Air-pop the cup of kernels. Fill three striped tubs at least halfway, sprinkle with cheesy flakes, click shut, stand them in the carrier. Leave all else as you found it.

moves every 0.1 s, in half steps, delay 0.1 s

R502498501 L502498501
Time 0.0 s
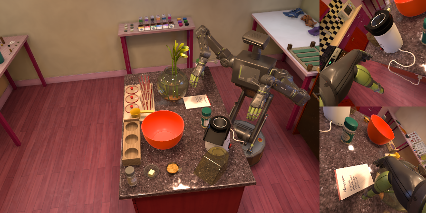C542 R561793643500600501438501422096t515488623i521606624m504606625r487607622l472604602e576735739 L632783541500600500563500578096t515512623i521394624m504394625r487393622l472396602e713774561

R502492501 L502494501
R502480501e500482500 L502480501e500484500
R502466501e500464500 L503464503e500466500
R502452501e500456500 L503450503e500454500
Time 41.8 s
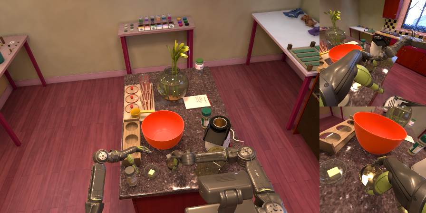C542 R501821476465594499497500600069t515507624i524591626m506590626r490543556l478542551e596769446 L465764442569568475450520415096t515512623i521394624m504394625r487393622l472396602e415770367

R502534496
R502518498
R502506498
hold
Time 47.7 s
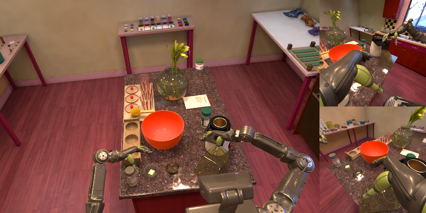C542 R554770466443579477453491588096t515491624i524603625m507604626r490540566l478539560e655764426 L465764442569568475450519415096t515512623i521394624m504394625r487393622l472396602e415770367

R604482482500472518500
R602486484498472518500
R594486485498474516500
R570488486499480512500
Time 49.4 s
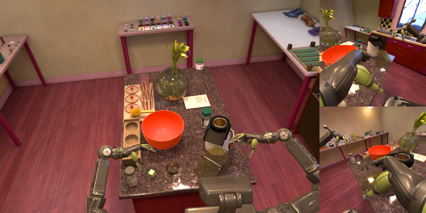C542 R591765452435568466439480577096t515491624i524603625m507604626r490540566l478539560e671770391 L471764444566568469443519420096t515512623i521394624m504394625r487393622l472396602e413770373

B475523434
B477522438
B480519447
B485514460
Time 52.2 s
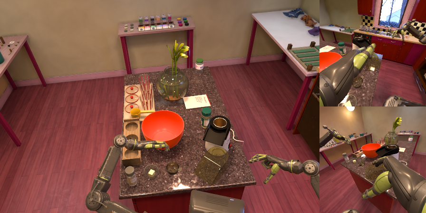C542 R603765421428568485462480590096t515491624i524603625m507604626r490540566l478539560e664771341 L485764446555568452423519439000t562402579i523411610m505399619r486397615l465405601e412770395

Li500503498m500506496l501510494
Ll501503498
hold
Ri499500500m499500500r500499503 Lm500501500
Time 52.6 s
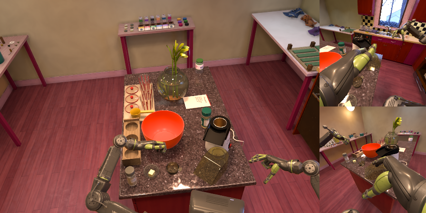C542 R603765421428568485462480590096t515491624i524603625m507604626r490540566l478539560e664771341 L485764446555568452423519439000t565404579i523420605m505415611r487422606l468431592e412770394

Rt500499500i498501500m499501500r500498518l501497510
Rt500498499i498502499m498502499r498518546l500505533
Rt500498499i498502499m498503500r497557552l496534547
Ri499503499r497562536l491563533
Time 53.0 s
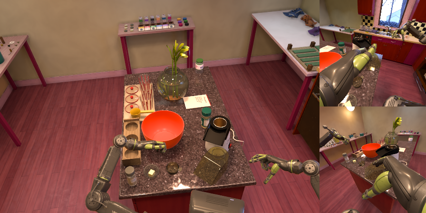C542 R603765421428568485462480590096t515489623i522603625m505605625r489545601l480538583e664771341 L485764446555568452423519439000t565404579i523420605m505416611r487422606l469431592e412770394

Rr500548509
Rr500520498l498530496
Rr500509498l501511495
Rr500504499l501507496
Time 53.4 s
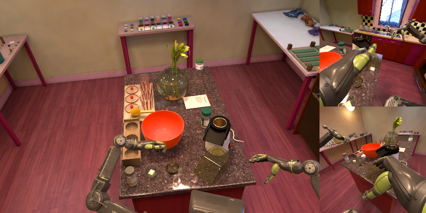C542 R603765421428568485462480590096t515488623i521606624m504607625r487604622l472598606e664771341 L485764446555568452423519439000t565404579i523420605m505416611r487422606l469431592e412770394

hold
hold
hold
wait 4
R498504501498504501500t500514502i500493501m500491500r500491500l500494503 L509506504496496499500
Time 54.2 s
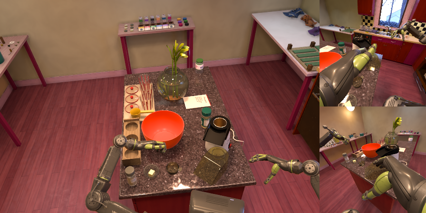C542 R603765421428568485462480590096t515488623i521606624m504607625r487607622l472604602e664771341 L485764446555568452423519439000t565404579i523420605m505416611r487422606l469431592e412770394

R493512506497510503500t500518502i500488501m500488500r500488500l500491505 L520514511489492499500
R489526513493518506500t500516501i500486501m500489500r500488500 L537528521483488499500
R485536521490526507500t500512500i500488500m500488500r500488500l500495502 L552540531477484498500
R482540524486530508500t500510500i500489500m500488500r500488500l501491503 L560546537472480497500
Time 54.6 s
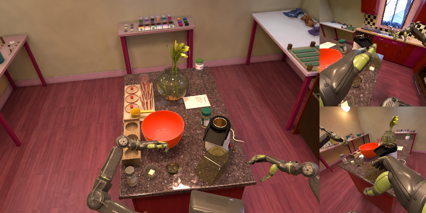C542 R601768423426566489470482594076t515504625i521594626m504596625r488595622l472597606e664771339 L490767449558564450427515434000t565404579i523420605m505416611r487422606l469431592e413772396

R482542524486532510500t500507500i500489500m500488500r500488500l501491502 L561548539470480496500
R482544524486532510500i500501500m500501500r500496500l500492502 L561550539470480496500
R480544524486532510500t501509499i500499500m500501500r500497500l500494501 L563550538472478496500
R480542524488532510500t501500500i500498500m500499500r500498500l500495500 L562548536472478497500
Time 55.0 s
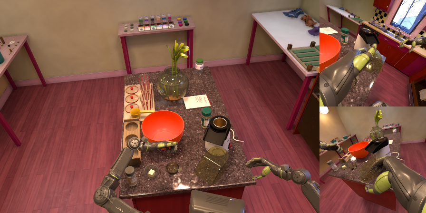C542 R597777430420560500493491599055t515513624i521582626m504584626r488582622l473587609e664772337 L503778458567551446437500422000t565404579i523420605m505416611r487422606l469432592e419777403

R479542522488532508500t501505499i500492499m500494499 L560548535470478498500
R479542522486532508500t500497501i500496500m500496500 L560548537470478496500
R478540525486532510500t500501500i500499500m500499500 L562550536472478496500e535516530
R478542525486532510500t499497500m500498500 L562550536472478497500e537516529
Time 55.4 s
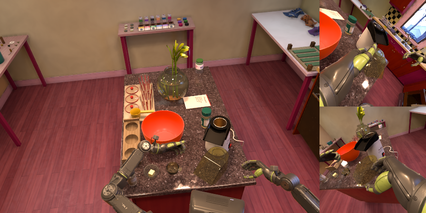C542 R593787436418555513517502598048t516517624i521578625m504582625r488580622l473582609e664773339 L517788466577537448450483415000t565404579i523420605m505416611r487422606l469432592e426783409

R477542523486530510500e492512531 L560548537470478498500e541518528
R480542524486532510500e491516534 L562550536470478498500
R480542524486532510500 L562546535472480497500
R478544525486532508500 L561548533479484498500
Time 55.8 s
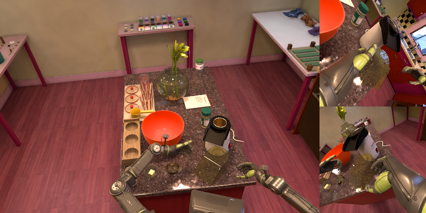C542 R588796442418551527539514591050t515515624i521579625m504580625r488580622l473582609e662776345 L532799475585524454463464414000t565404579i523420605m505416611r487422606l469432592e435787416

R478540525488534508500 L559546531485488498500
R478540527488534510500 L548538522489492499500
R481542528488532510500 L531524514
R486542533490524507500 L514510504
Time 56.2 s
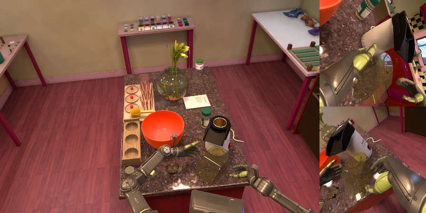C542 R584806449423549541558527577050t515514624i521579625m504580625r488580622l473582609e658785354 L544809482589517458470453417000t565404579i523420605m505416611r487422606l469432592e446791421

R494540537491518507500
R503534532
R507522525498504501500
R506510513 L499496498
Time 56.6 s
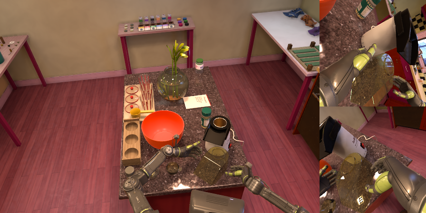C542 R582815457427548548566534567050t515514624i521579625m504580625r488580622l473582609e652792361 L546810483590517459471453417000t565404579i523420605m505416611r487422606l469432592e448792421

hold
hold
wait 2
L499498498
R498498499 L498498499
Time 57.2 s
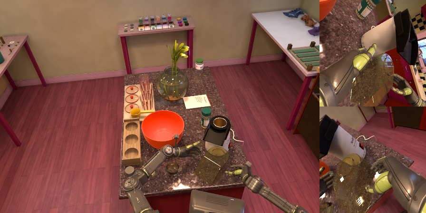C542 R583816459427549549567534566050t515514624i521579625m504580625r488580622l473582609e652792362 L546810483590517459471453417000t565404579i523420605m505416611r487422606l469432592e448792421

hold
hold
hold
R498498499 L503498495
R492498502e496496509 L506498492
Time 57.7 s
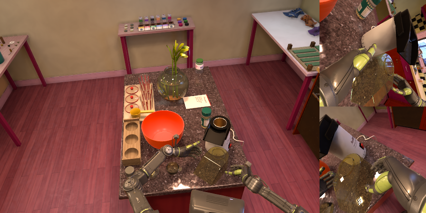C542 R583816459427549549567534566050t515514624i521579625m504580625r488580622l473582609e651792362 L546810483590517459471453417000t565404579i523420605m505416611r487422606l469432592e448792421

R490498507 L509498489
R488498510 L513498486
R488498510 L514498484500498500500
R488498508 L513498486
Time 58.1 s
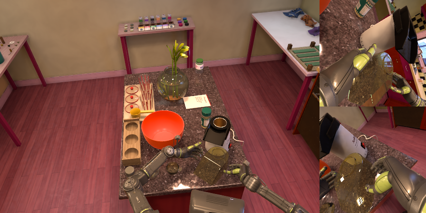C542 R581816461427549549567534566050t515514624i521579625m504580625r488580622l473582609e650792364 L548810481590517459471453417000t565404579i523420605m505416611r487422606l469432592e448792421

R490498507 L511496489
R493498504 L507496490
R496496501 L504498493
hold
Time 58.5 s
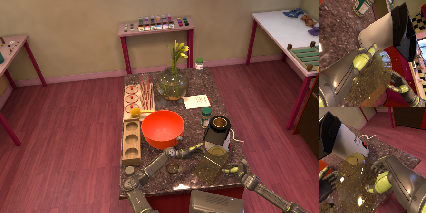C542 R579816463427549549567534566050t515514624i521579625m504580625r488580622l473582609e648793367 L550810479590517460472453416000t565404579i523420605m505416611r487422606l469432592e447792421

R498498499
hold
Rt501499501 L503498497
R492496500 L507498494
R488496503 L510500491
R488496503t502499500 L511500489
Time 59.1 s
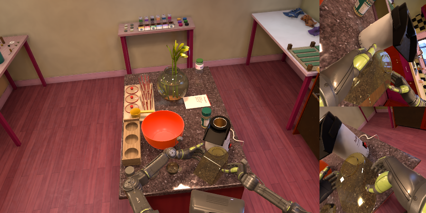C542 R579816463428549549567534566050t514515625i520579625m504580625r488580622l473582609e648793367 L551810480590518460472453416000t565404579i523420605m505416610r487422606l469432592e447792421

Lm500501502
Lm500501503
Rt503498500
R488498501t504498500i502499500 Lm500501504
R487496504 L511500489m499501504
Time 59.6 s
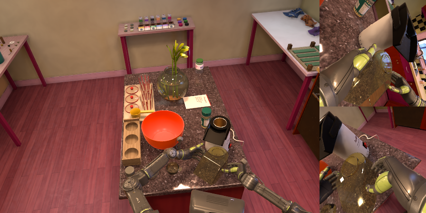C542 R579816463428549549567534565050t513515624i520580625m504580625r488580622l473582609e648793368 L551811480590518461473454416000t565404579i523420605m505415609r487422606l469432592e447792421

R485496504 L515500485
R485496504t504498501 Lm499501504
R484496502502498501500t505498501
Lm500501505
hold
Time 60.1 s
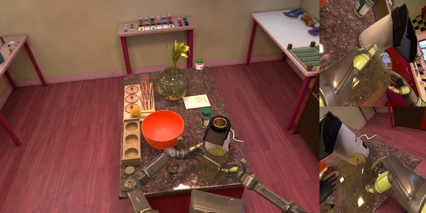C542 R578816463428549549568534565050t514515624i520580625m504580625r488580622l473582609e648793368 L551811480591518462474454415000t565404579i523420605m505416610r487422606l469432592e447792421

Ri502498500
R484492502t506497500 L515496481m499501505
R481488499 L514492477
R478482489t506497501 L510486470
R474478480502496501500t507497501i502497501 L505480459497504497500
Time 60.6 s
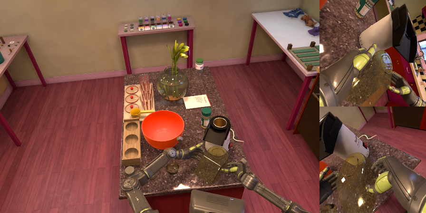C542 R578816463428549549568534565050t514515624i521580625m504580625r488580622l473582609e648793368 L550810480591519462474454415000t565404579i523420605m504414611r487422606l469432592e446791421

R468476467502494501500i503497501 L499478444499502496500e470484490
R465478456502492501500 L495480431499502496500m501504503
R460482445502490501500t506496500e506496492 L489484418498500499500
R458484439502488501500i502497500e508496492 L486484413498498499500
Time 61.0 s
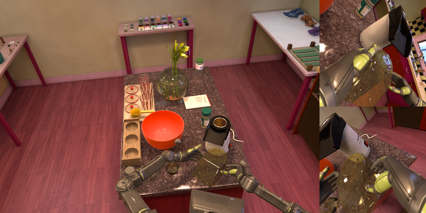C542 R575812456427549548567534566050t516515625i521580626m504580625r488580622l473582609e649792366 L546807472592519464476454414000t565404579i523420605m504414612r487422606l469432592e438787418

R462472446502488501500t505496500 L488474420497498497500m500505503
R468460459501488502500i502497500 L495460431497500497500
R475438476501490504500t503497500 L503438451499500496500
R483422490501490504500 L511424466499500496500m501505502
